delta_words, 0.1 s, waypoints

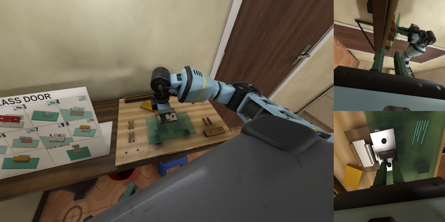R -22 425 342, 0 100 0, 28 0 -96, 14. L -122 478 63, 40 0 92, -1 -100 0, 24. Base. Head -27 48. Camera 1364, 0 74 67, 100 0 0

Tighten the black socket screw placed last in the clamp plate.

R right 0 ccw 3 L right 0 B500500500 E501500
